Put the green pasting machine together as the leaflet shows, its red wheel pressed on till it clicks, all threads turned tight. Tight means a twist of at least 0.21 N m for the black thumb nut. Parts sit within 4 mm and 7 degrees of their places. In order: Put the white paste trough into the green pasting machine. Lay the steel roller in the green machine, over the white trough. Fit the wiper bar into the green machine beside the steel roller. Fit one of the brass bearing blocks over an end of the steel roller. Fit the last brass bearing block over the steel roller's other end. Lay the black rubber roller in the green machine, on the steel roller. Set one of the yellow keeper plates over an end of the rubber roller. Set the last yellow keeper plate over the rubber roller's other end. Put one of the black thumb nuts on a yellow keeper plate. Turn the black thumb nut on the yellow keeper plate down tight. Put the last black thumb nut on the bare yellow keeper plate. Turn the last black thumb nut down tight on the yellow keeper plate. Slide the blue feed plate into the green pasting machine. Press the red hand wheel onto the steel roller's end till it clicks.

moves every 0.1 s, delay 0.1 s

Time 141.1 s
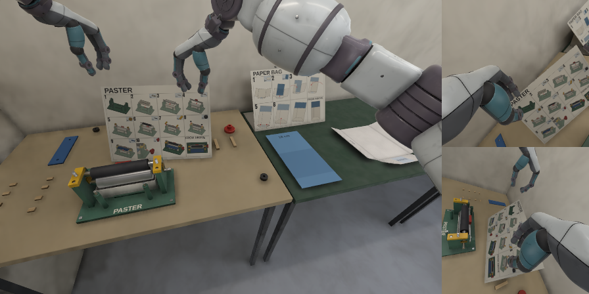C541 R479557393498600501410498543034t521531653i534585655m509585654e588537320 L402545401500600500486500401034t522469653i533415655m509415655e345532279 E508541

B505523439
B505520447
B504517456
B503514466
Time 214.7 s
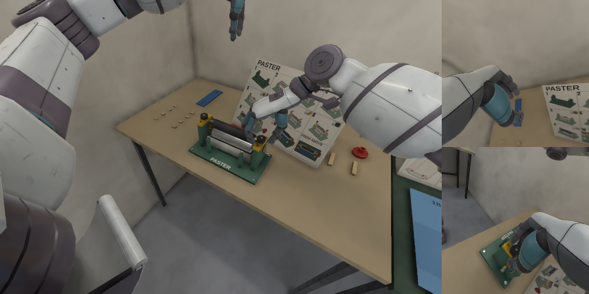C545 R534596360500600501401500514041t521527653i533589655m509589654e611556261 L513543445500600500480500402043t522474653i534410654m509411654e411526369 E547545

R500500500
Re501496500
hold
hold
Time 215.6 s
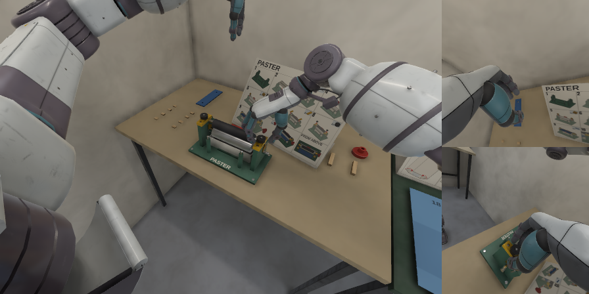C545 R534596361500600500401500514037t522529653i534587654m509586654e611555262 L513543445500600500480500402043t522474653i534410654m509411654e411526369 E547545

Rt500504500i500495500m500495500
Rt500504500i500495500m500495500
Rt500504500i500495500m500495500
Rt500504500i500495500m500499500
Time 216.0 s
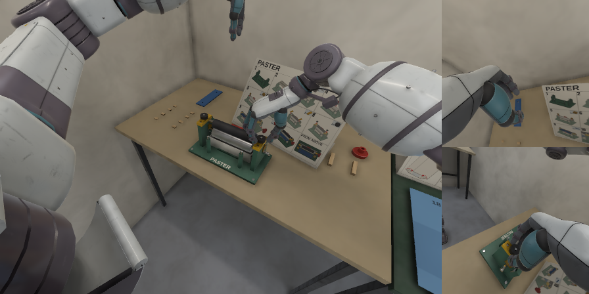C545 R534596361500600500401500514026t522534653i534580655m509581654e610555262 L513543445500600500480500402043t522474653i534410654m509411654e411526369 E547545

Rt500504500i500500499m500501500
R501501500500502500500t500506498i499497499m500496498
R501501500499516500500t502521493i498490496m499488495
R500500500499530500500t502524492i498487496m499486495
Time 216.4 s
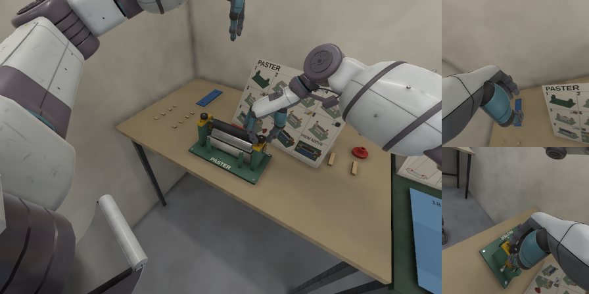C545 R534596361500600500401500515022t522537653i534579654m509580655e611555262 L513543445500600500480500402043t522474653i534410654m509411654e411526369 E547545

R501499500500537500500t503525491i498486496m499487495e523486476
R500499500501539500500t506528489i498485495m499486494
R500499501501538500500t507532487i497483494m499484493
R501499501501536500500t510538484i496481493m499481492e510488489
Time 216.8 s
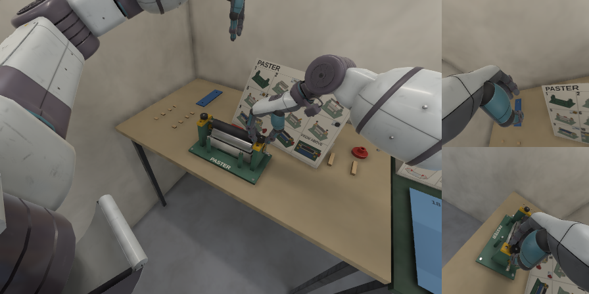C545 R534597361500600499420501561017t518539652i534576654m508577654e618550254 L513543445500600500480500402043t522474653i534410654m509411654e411526369 E547545

R501499502501535500500
R502499502501536500500t514537484m499481491
R503499502500538499500t517538484i496484494
R503499502500539499500
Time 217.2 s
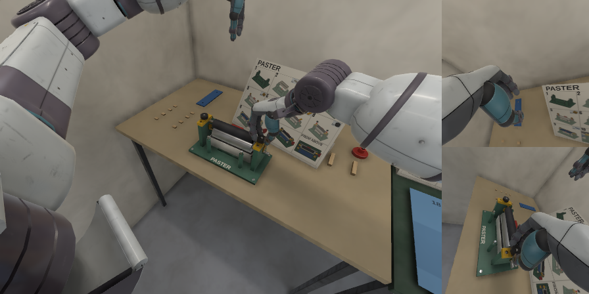C545 R534597360499600500460500592016t511540651i534574653m508578654e622545251 L513543445500600500480500402043t522474653i534410654m509411654e411526369 E547545

R503499502500540499500t521538484m499479491
R501499501500540499500t522538484i497483493m500483492e483496521
R500499501499541499500
R500498500499540498500t523538484i496481493m500487494e474495529
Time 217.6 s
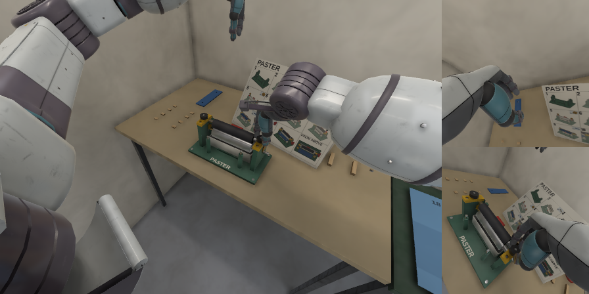C545 R534597361499600500515500599013t510541651i535575654m507573652e617544256 L513543445500600500480500402043t522474653i534410654m509411654e411526369 E547545

R500498500499530498500
R500498501499516498500t528536484i494482492m499485493
R501498500499506499500t530536483i494482492m499484492
Rt532537483
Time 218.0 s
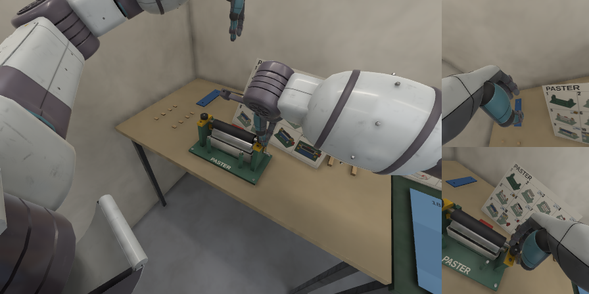C545 R534597361499600501553500585011t505543650i536573653m508575653e611544263 L513543445500600500480500402043t522474653i534410654m509411654e411526369 E547545

Rt529536484m500485493
Rt512517495i498489496m501500500
R495499503t494499500i501497500m501512506
Rt494498499m500512505
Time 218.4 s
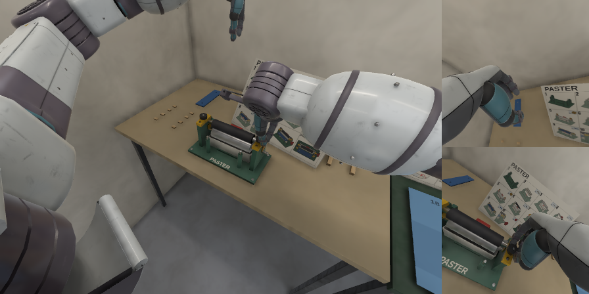C545 R535597361500600501554499584006t512544650i534577654m508563648e610544264 L513543445500600500480500402043t522474653i534410654m509411654e411526369 E547545

Ri501498500m500511505
Rt499499500i500499499m500507502
Rt500498500i500500499m500504501
Rt503493501i500505499m500507500
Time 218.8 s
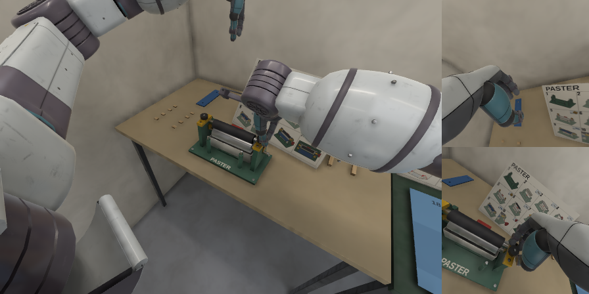C545 R535597361500600500555500584014t504541649i535576654m508575653e610544264 L513543445500600500480500402043t522474653i534410654m509411654e411526369 E547545

Rt511487503i500511500m500510501
Rt514484503i499513500m501512501
Rt512491502i498508501
Rt507497501m501504501
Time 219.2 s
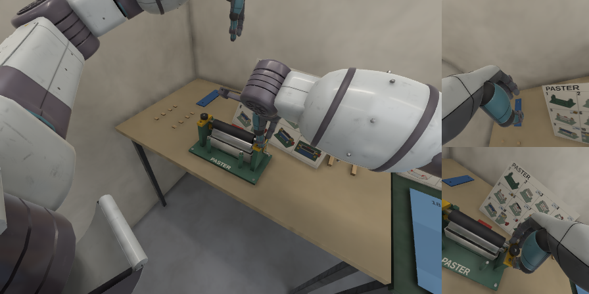C545 R534597361500600500554500584035t514530652i535586654m508585654e610544264 L513543445500600500480500402043t522474653i534410654m509411654e411526369 E547545

hold
hold
Rt501501500
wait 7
R499500499t501501500i500498500m500498500
R498500498t501504500i500495500m500495500
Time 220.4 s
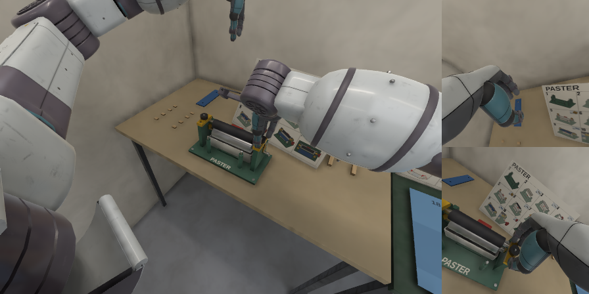C545 R534597361500600500554500584041t521527653i533589655m509589655e610544264 L513543445500600500480500402043t522474653i534410654m509411654e411526369 E547545

Rm500495500
Rt500504500i500495500m500495500
R500500500500501500500t500503500i500495500m500495500
Rt500503500i500495500m500495500
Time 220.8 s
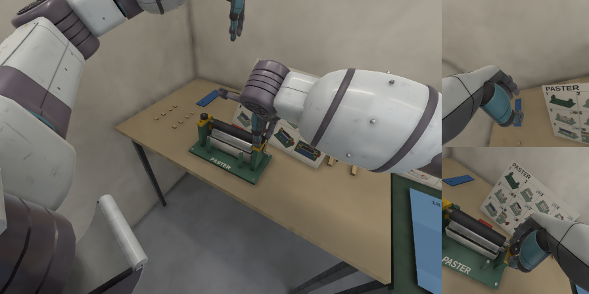C545 R534597360500600500554500584032t522531653i533583655m509583655e610544264 L513543445500600500480500402043t522474653i534410654m509411654e411526369 E547545

Rt500503500i500495500m500495500
Rt500504500i500499500m500495500
Rm500499500
R500500500500502500500t500504500m500500499
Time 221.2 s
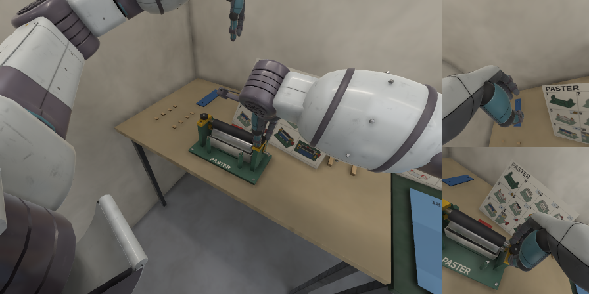C545 R534597360500600500555500583024t522535653i534580655m509579655e609544264 L513543445500600500480500402043t522474653i534410654m509411654e411526369 E547545

R500500499500513500500t500505499i500496499m500495498e491498509
R501500499500526500500t502521494i498488497m499487495
R500500499500532499500t504535487i497480494m499480492e478491521
R500500498499531499500t505539483i497479492m498479490e477483521
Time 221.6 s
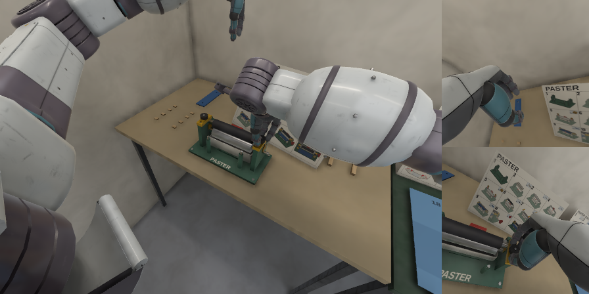C545 R534597360499600501574500567019t521538653i534578654m509577654e606544268 L513543445500600500480500402043t522474653i534410654m509411654e411526369 E547545

R500499498499519499500t507539483i497478492m499480491
R501499498499507499500
Rt511537484m499479491
hold
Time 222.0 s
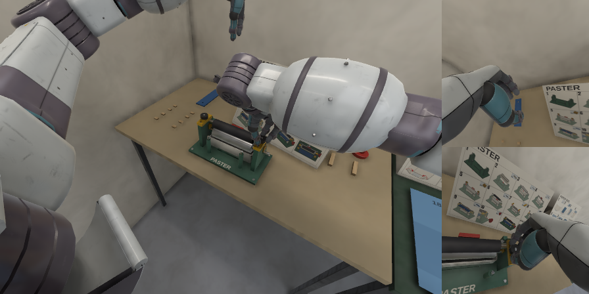C545 R534596360500600500587500549016t517540652i536576654m510577654e600540273 L513543445500600500480500402043t522474653i534410654m509411654e411526369 E547545

R501499498500502500500e500496500
R501499497500510500500e494486505
R502499496499517500500t511537484i494479492e487486510
R502499496499514500500e491493507
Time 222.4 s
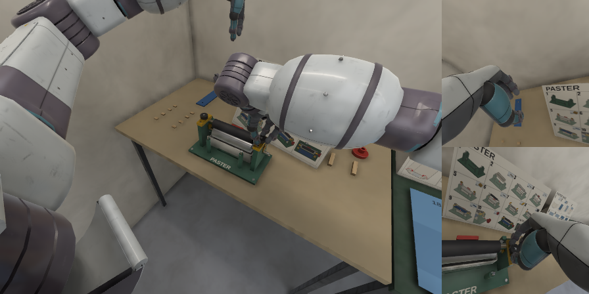C545 R534596360500600501591500541015t517541652i537576654m507575654e598538274 L513543445500600500480500402043t522474653i534410654m509411654e411526369 E547545

Rt514537484
hold
hold
Rt516537483i494479491
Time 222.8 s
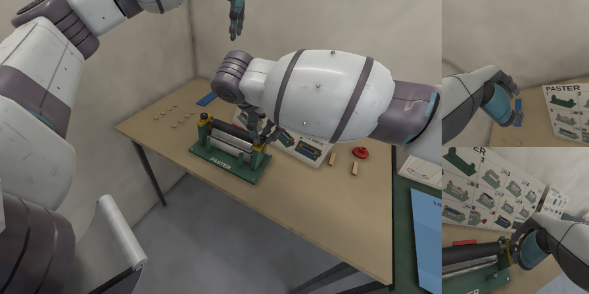C545 R534596360500600501594500534014t516541652i537575654m507575654e596535276 L513543445500600500480500402043t522474653i534410654m509411654e411526368 E547545

Lt499504501i499494502m499505497
Lt499516502i496481503m498521484
Rt517537483i493478491 Lt499529501i492470501m498532463
Lt500533499i493469498m500529452
Lt501526497i493478496m501514461
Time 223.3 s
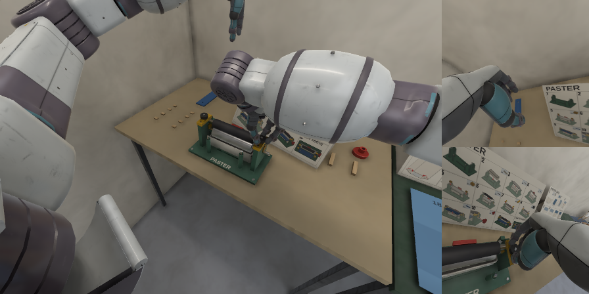C545 R534596360500600501594499534014t516541652i537575654m507575654e596535276 L513543445500600500480500402055t521488655i530392657m507432638e411526368 E547545

Li494489497m501503475
Rt518538483i493477490 Lm501500489
Lm500500494
Lm500500497
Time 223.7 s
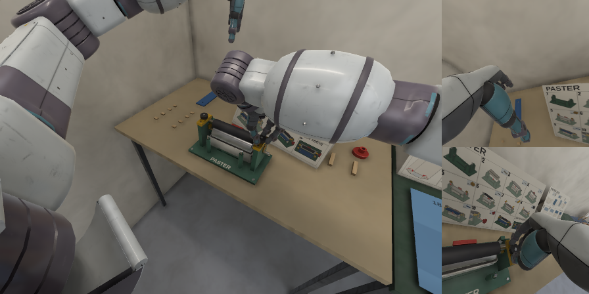C545 R534596360500600501594499534015t516541652i536576654m507575654e596535276 L513543445500600500480500402084t522513652i522371653m508445596e411526368 E547545

Rt516531488i495481492m500484492 L500499499t500495501i500508502
Rt506512497i498493498m501494498 L497506503501496500500t500491501i500512502e500498500
Rt499500500i501500500m501500500 L494515509501491500500t499489501i500514502e500499500
Rt499499500m500501500 L489527516500485500500t499489500i500512500
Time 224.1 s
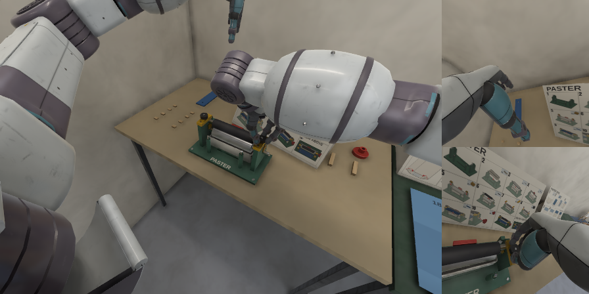C545 R534596360500600501594500534016t517540652i536577654m507575654e596535276 L512544446500600500482500402077t522509653i522378654m508445593e411526368 E547545

Ri499501500 L485538523500481500500t500489500i500510500
Rt500499499m499500499 L483544528501478501500t500489500i500510499
Rt500498499i498500499m500503500 L482547530501476501500t500489500i500510494
Rt501494500i498504499m500506500 L481548531501475501500t500490495i500505498e516509506
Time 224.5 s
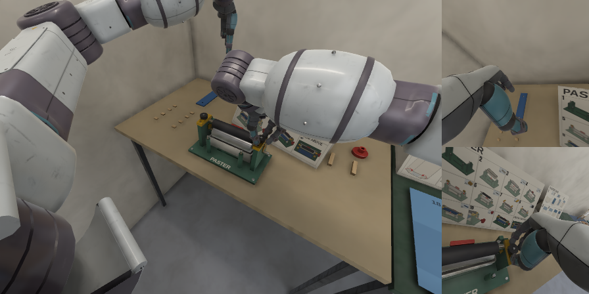C545 R534596359500600501595500533020t517538652i537580655m507577654e596536276 L506559456500600500509500400056t522495653i522392655m508445593e413529370 E547545

Rt503490501i499508499m501510500 L480549532501475500500t500492493i500505493e519509507
Rt504490501i497511499m502510500 L480548532501475500500t500497496e522511507
Ri498506500 L480549531501475501500e526513507
R500493501 L481549531501474501500t500499498e533514508
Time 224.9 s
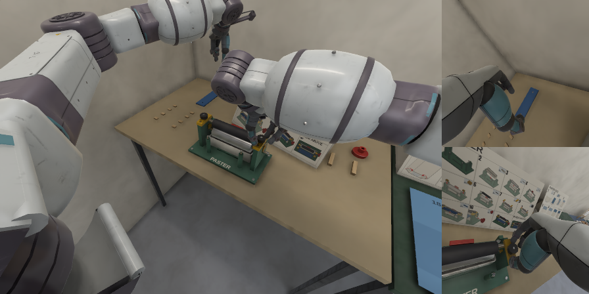C545 R534596359500600500595500532037t519529652i535587654m508586654e596536276 L497580469500600500544500410041t522484648i522401648m508445593e420533372 E547545

R500486500t501499501i500499501e499484500 L481550531501475501500t499498497e537516508
R500483500e499477500 L482549529502477501500t497498497e539518507
R500485500e499477499 L483547526502479501500t500500498e541519505
R500490500e498485500 L488542520502483501500
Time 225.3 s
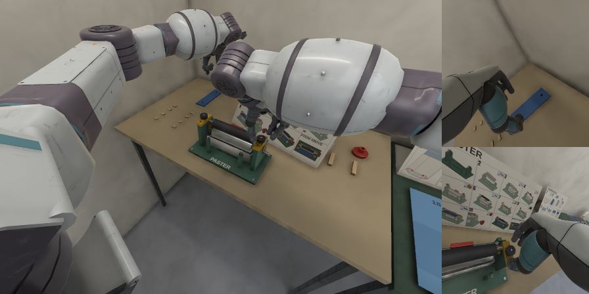C545 R534592359500600500595500532043t521526653i534590655m509589654e596530276 L489601482499600500573500432039t521483646i522401646m508445593e435540375 E547545

L493536513501489501500
L497529506t501500500
L499522502501499500500
L500512500
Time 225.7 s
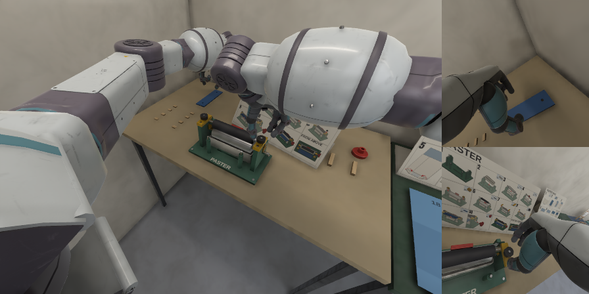C545 R534590359500600500595500532043t521526653i534589655m509589654e595527276 L485617488498600500584501446040t521483645i522401646m508445593e449548376 E547545

hold
hold
hold
hold
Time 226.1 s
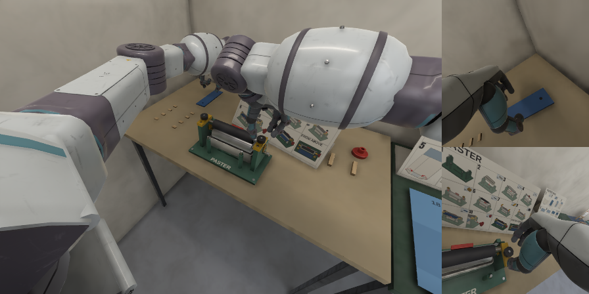C545 R534590359500600500595500532043t521526653i534589655m509589654e596527276 L485620489499600501584501446039t522483645i522401646m508445593e449549376 E547545

hold
hold
L501511500
L501521500
L501526501
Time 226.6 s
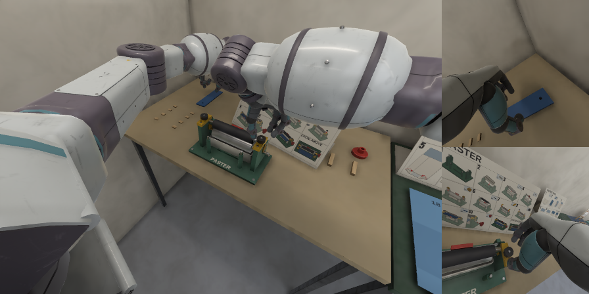C545 R534590359500600500595500532043t521526653i534589655m509589654e596527276 L485622489499600501584501446039t522483645i522401646m508445593e450550376 E547545

L500523502
L501518500
L500512499
L500506500
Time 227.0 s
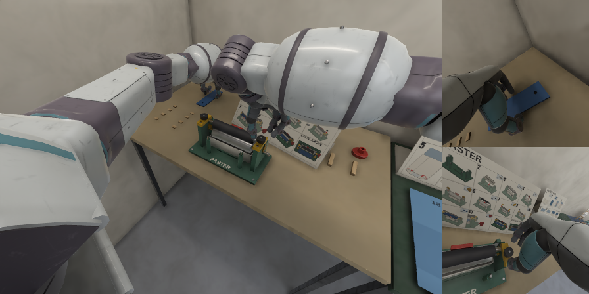C545 R534590359500600500595500532043t521526653i534589655m509589654e596527276 L486631489499600500584501446039t522483645i522401646m508445593e453555375 E547545

hold
hold
R500501501
Lt501501501
L499503500
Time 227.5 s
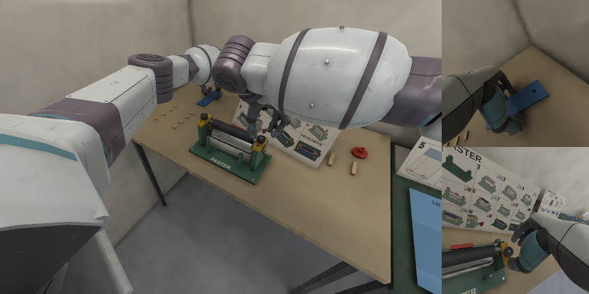C545 R534590359500600500595500532043t521526653i534589655m509589654e596527276 L486632489499600501584501446039t521482645i522401646m508445593e453555375 E547545

L499504500t501502501
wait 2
L500507501t501497494i501503494
L499510501t502496492i502505492
L499511500t502495492i501504492
L499509500t502495493i502504494
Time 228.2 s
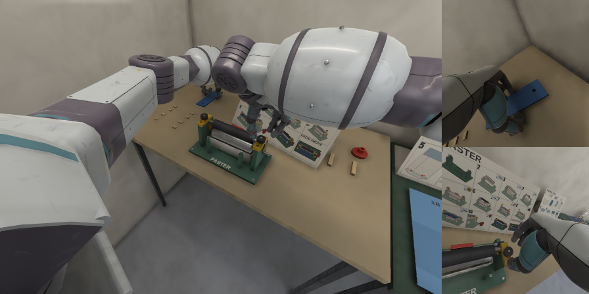C545 R534590359500600500595500532043t521526653i534589655m509589654e596527277 L486634489500600500584501446035t522480640i523404641m508445593e454556375 E547545

Lt501496496i501504496
Lt500500501i500501500
L499502501t500498503i500503501m500500499
Lm500500497
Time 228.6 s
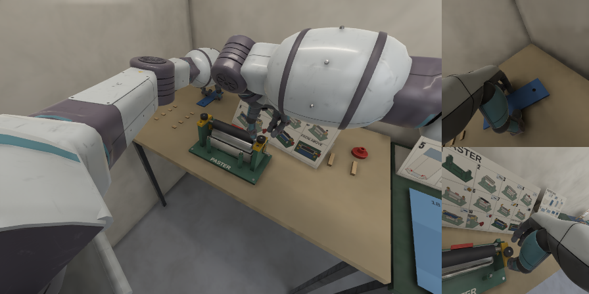C545 R534590359500600500595500532043t521526653i534589655m509589654e596527276 L486635489499600501584501446030t524476634i524407636m508445593e454557375 E547545

Lt500497500i501504499
Li501504498m500500497
hold
hold
